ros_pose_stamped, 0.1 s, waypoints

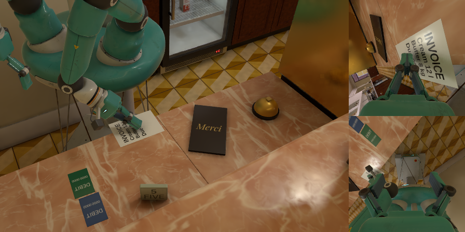R 505 44 257, 0 0 -100, 0 -100 0, 96. L 341 299 24, -13 76 -64, 10 -63 -77, 0. Camera 1018 578 785, -69 -16 -71, -25 97 2
right_pose: {position: {x: 0.5046, y: 0.0438, z: 0.2574}, orientation: {x: 1.000, y: 0.000, z: -0.001, w: 0.000}}
right_gripper: {position: 0.0960}
left_pose: {position: {x: 0.3411, y: 0.2994, z: 0.0243}, orientation: {x: -0.903, y: -0.073, z: 0.036, w: 0.421}}
left_gripper: {position: 0.0000}

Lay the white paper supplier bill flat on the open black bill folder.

right_pose: {position: {x: 0.5040, y: 0.0439, z: 0.2579}, orientation: {x: 1.000, y: 0.000, z: 0.000, w: 0.000}}
left_pose: {position: {x: 0.3405, y: 0.2824, z: 0.0351}, orientation: {x: -0.904, y: -0.079, z: 0.037, w: 0.418}}
left_gripper: {position: 0.0001}
